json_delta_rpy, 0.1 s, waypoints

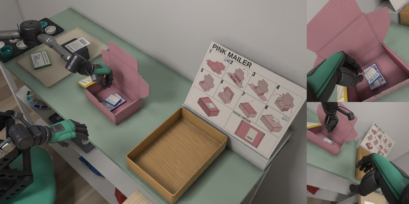R 438 -349 1003, 24 10 -97, 91 32 25, 50, tips 15 14 125, 21 79 125, 4 79 125, -12 80 121, -28 82 109. L 616 -47 924, 6 -1 -100, -91 -42 -5, 4, tips 15 -36 124, 21 -55 125, 4 -54 125, -12 -58 121, -27 -56 109. Base. Camera 508 -1064 1947, 20 63 -75, 95 -31 0

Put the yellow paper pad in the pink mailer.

{"right": {"position": {"x": -0.8, "y": 0.6, "z": 1.1}, "thumb": {"thumb_x": 0.0, "thumb_y": 0.4, "thumb_z": 0.2}, "index": {"index_x": 0.0, "index_y": -0.6, "index_z": 0.0}, "ring": {"ring_x": 0.0, "ring_y": 0.1, "ring_z": 0.0}, "little": {"little_x": -0.1, "little_y": 0.0, "little_z": 0.0}}, "left": {"position": {"x": -35.7, "y": 85.0, "z": 0.0}, "rotation": {"roll": -15.9, "pitch": -6.8, "yaw": -4.4}, "grip": 0.56, "thumb": {"thumb_x": 0.1, "thumb_y": 26.7, "thumb_z": 0.1}, "index": {"index_x": 0.0, "index_y": -29.4, "index_z": 0.0}, "middle": {"middle_x": 0.0, "middle_y": -27.0, "middle_z": 0.4}, "ring": {"ring_x": 0.0, "ring_y": -24.6, "ring_z": 0.9}, "little": {"little_x": -1.3, "little_y": -29.2, "little_z": 0.1}}, "base": {"forward": 0.1, "left": 0.3, "turn_left": 0.0}}
